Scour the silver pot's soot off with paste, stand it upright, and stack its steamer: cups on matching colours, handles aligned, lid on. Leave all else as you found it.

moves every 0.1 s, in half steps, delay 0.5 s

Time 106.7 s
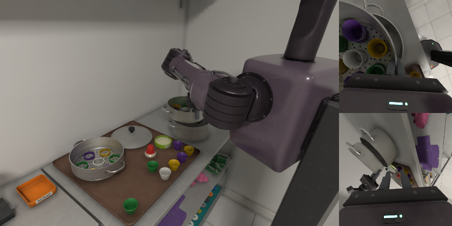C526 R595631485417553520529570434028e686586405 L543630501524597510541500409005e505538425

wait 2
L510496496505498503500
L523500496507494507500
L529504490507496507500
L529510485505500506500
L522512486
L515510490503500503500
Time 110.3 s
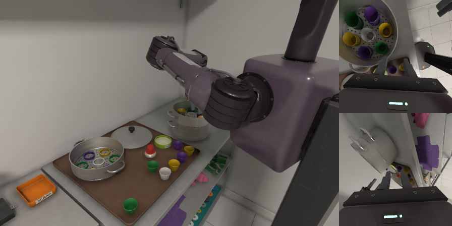C526 R595631485417553520529570434028e686586405 L536614488519598512560498420048e489528415

L389500425493462507500e465480430
L389504425491462505500e472478432
L390504426491464505500e474492435
L393508427491464505500e477504438
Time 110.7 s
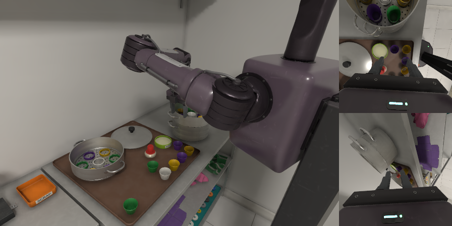C526 R595631485417553520529570434028e686586405 L512612472512599510580496440065e473526399

L401508433493466504500e482506446
L414506442494470505500
L439504458496478504500
L462502472497486503500
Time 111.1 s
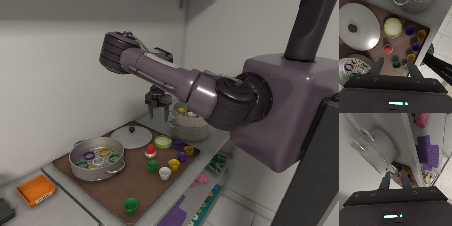C526 R595631485417553520529570434028e686586405 L487612456505600506594497467065e465523382

L482500486497494503500
hold
hold
hold
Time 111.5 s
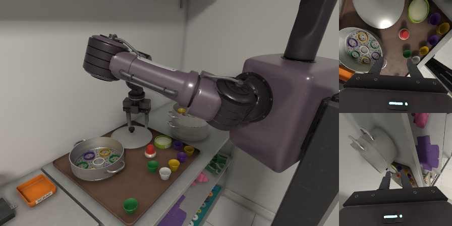C526 R595631485417553520529570434028e686586405 L465614441501600501600499492065e460524369

hold
hold
hold
L503500497
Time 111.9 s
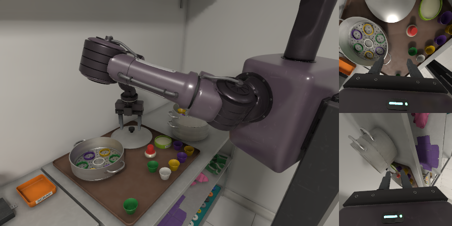C526 R595631485417553520529570434028e686586405 L460615437500600499600500499065e460525367

hold
hold
hold
L512516495503494500500
L526536493507488502500
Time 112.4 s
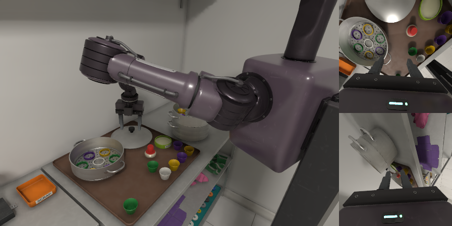C526 R595631485417553520529570434028e686586405 L460615437500600499600500498065e460525367

L542558490511482501500
L553578485514476501500
L562594483515472502500
L566600481513474502500
L561594484511478501500e499540514
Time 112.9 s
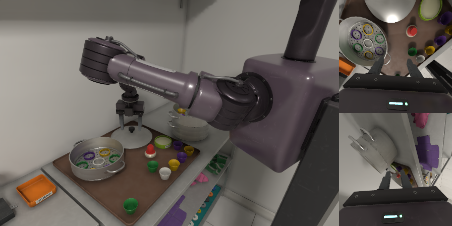C526 R595631485417553520529570434028e686586405 L461616437500600500600500500065e459526366

L552584486511482501500
L538560488507488502500
L525538492504492502500
L510518496
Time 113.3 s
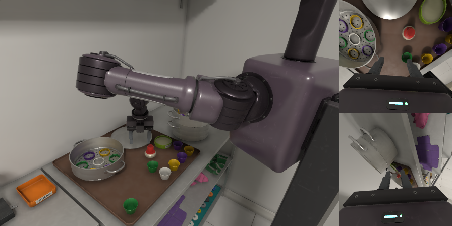C526 R595631485417553520529570434028e686586405 L472633435497600509598501518065e457535362

hold
hold
L501498499
L501500499
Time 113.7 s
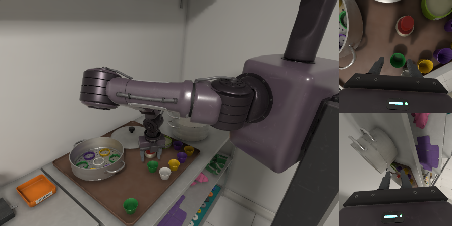C526 R595631485417553520529570434028e686586405 L483651432494599515595500531065e457543365

L501512499
L501526499
L503530497
L504526499501500499483
L501516499
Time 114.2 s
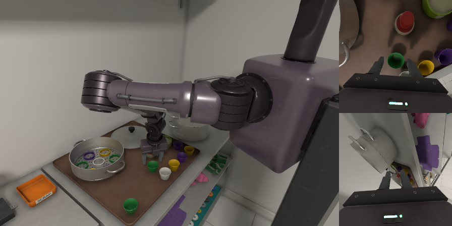C526 R595631485417553520529570434028e686586405 L485654432494598516594500533065e458545366

hold
hold
hold
hold
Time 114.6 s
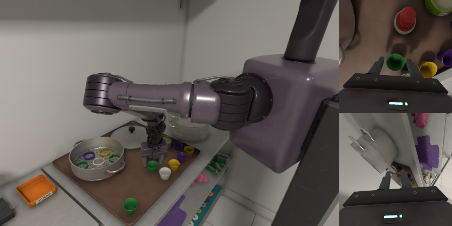C526 R595631485417553520529570434028e686586405 L485659432494598516594500533065e458547368

L500494497
L500478497500500500493
L499456499500500500504
L492428499500496500500
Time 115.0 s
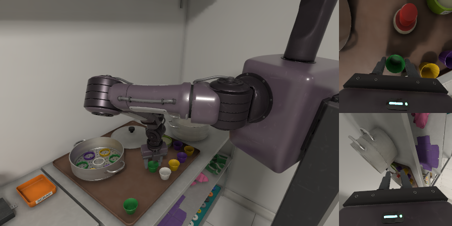C526 R595631485417553520529570434028e686586405 L485661432494598517594500533053e458548368

L480408499500490500500e496454474
L455412497499478501500
L431428497499466501500
L401456497500452500500
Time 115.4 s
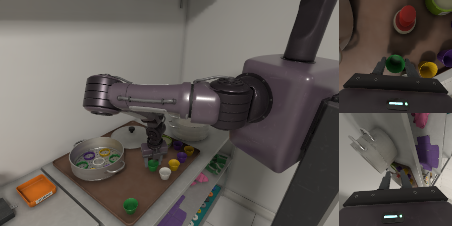C526 R595631485417553520529570434028e686586405 L485657432494598517594500533052e458547367

L380482497500442500500
L371500496500438500500
L368506496500438500500
L368508496500436500500e501504526
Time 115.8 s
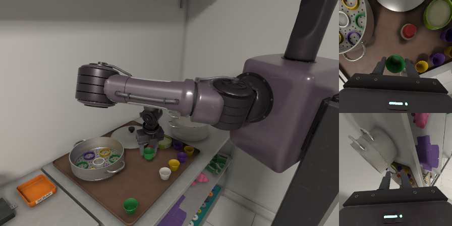C526 R595631485417553520529570434028e686586405 L478639432492598516590500544052e457539361

L371508496500436503500e502506538
L373508498500436503500e504512550
L376510495501438501500e508518560
L390518496501446501500
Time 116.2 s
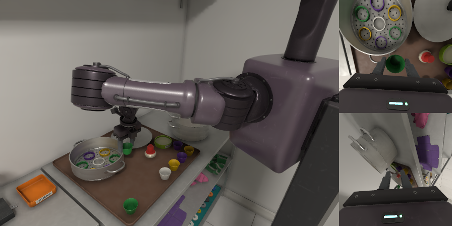C526 R595631485417553520529570434028e686586405 L451636431487599511562500579052e457538356

L409530497500454503500
L436552497499468501500
L465568499500482503500
L486562499
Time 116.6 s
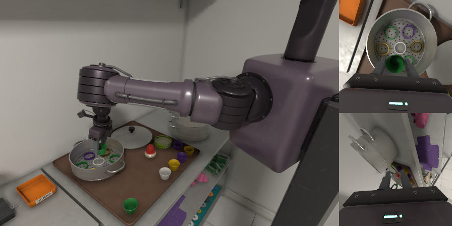C526 R595631485417553520529570434028e686586405 L419639430484599502511500599052e458541366

L499546499
L501522499500500500500
L503506497
hold
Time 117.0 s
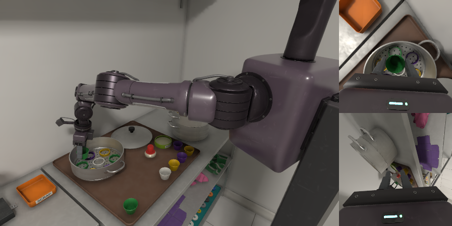C526 R594631485417553520529570434028e686586405 L404647429484599498486500599052e461548378

hold
hold
hold
hold
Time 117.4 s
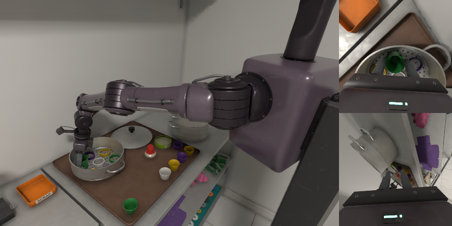C526 R595631485417553520529570434028e686586405 L403656430483598497484500599052e465556385

hold
L504498496
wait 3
L501504499
L501512499
L501514499
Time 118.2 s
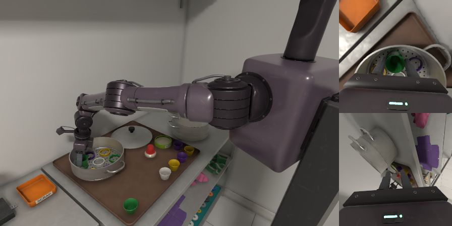C526 R595631485417553520529570434028e686586405 L403656429483598497484500599052e464556385

L501516499500500500511
L503516500
hold
hold
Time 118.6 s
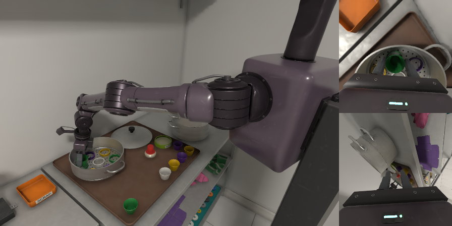C526 R595631485417553520529570434028e686586405 L403656429483598497484500599052e465556385

L507506502
hold
L503490495
L503474495
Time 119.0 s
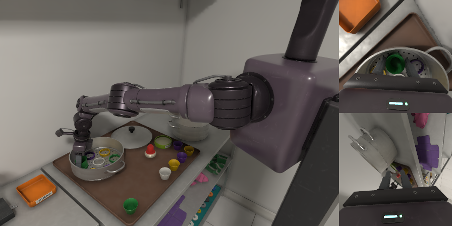C526 R595631485417553520529570434028e686586405 L402658429482598497483500599053e466559388

L506460495503500500500
L522446491506498500500
L542434484510494499500
L561436470513490497500e468468385
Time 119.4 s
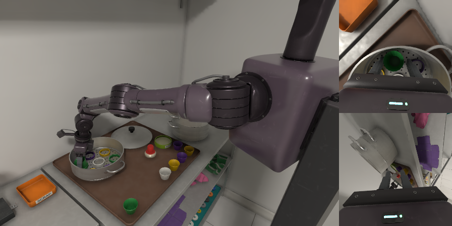C526 R595631485417553520529570434028e686586405 L402660430483598497484500599063e467559388

L577444454513490497500e479486377
L586454440513490497500
L592468426510490494500
L596486418508492491500
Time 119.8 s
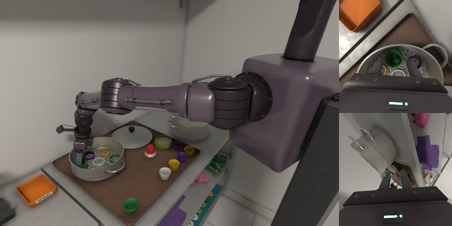C526 R595631485417553520529570434028e686586405 L404652429483598499483498599063e461552379

L596500413505492490500
L595512408502494490500
L595520408498496489500
L594528410495496488500
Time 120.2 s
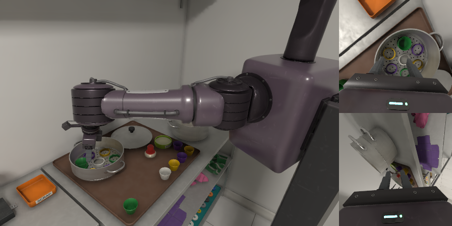C526 R595631485417553520529570434028e686586405 L420639420483598507476489596063e457546350

L592536411492498488500
L587542420491500490500
L576544435489500491500
L557542453489500494500
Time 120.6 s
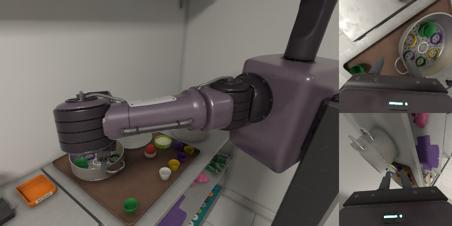C526 R595631485417553520529570434028e686586405 L440638401488599511470486594063e463545326

L536534471493502495500
L518522487497502497500
L507508493499500499500
L503500497
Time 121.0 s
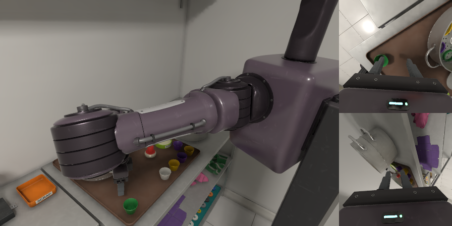C526 R595631485417553520529570434028e686586405 L460646383496600506467493594063e469544313

hold
hold
hold
hold
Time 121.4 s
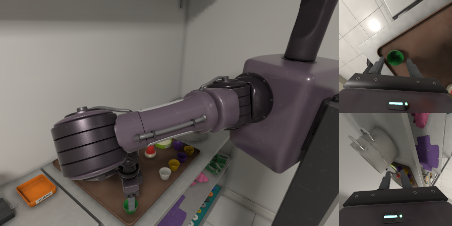C526 R595631485417553520529570434028e686586405 L469654376500600501468499595063e469544313

L499498501
hold
L501500501
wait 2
L501512499
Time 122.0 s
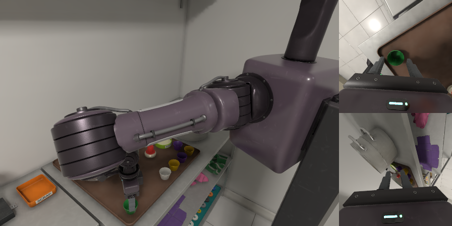C526 R595631485417553520529570434028e686586405 L469654376500600500467500595063e469544313

L499528499
L499532499
L499526501500500500485
L500514500
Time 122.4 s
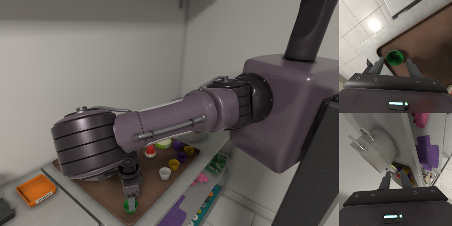C526 R595631485417553520529570434028e686586405 L469654376500600500467500595063e469544314

hold
hold
L501494499500500500496
L500478500
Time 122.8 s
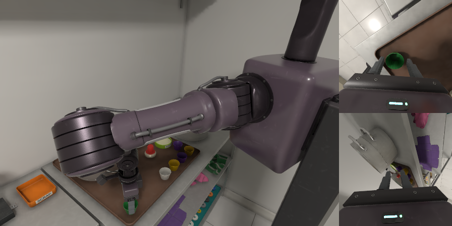C526 R595631485417553520529570434028e686586405 L469659376500600500467500595063e467545316

L501460501
L498442510
L493432522
L480442547
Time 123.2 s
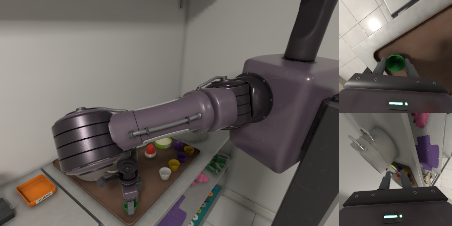C526 R595631485417553520529570434028e686586405 L468661376500600500467500595051e467546317

L468458573
L459470595e458510582
L455476606e460504600
L452476612e466502607
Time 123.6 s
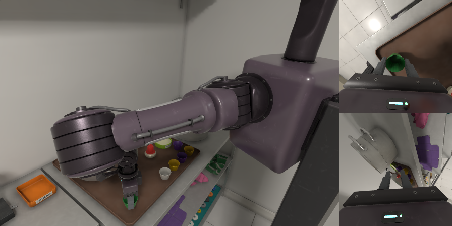C526 R595631485417553520529570434028e686586405 L468653377500600500467500595050e468544314

L453476610e477502603
L453476610e485500607
L454480608e491494614
L455486606e501478619
